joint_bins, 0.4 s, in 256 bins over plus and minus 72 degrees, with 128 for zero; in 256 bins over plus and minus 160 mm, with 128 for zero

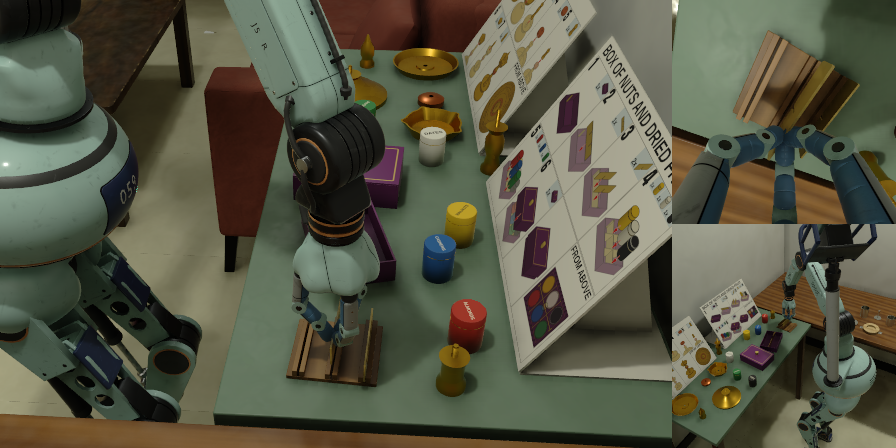R joints 34 42 98 7 34 -35, 417 -301 841, 0 -1 -100, 100 -8 0, 0, tips 0 -8 146, 6 4 146, -5 4 146. Torso joints 288. Base. Camera 460 -941 1476, -6 80 -60, 100 7 0

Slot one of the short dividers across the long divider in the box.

120 114 142 126 128 170 40 128 128 128 128 128 128 128 128 128 128 128 128 128
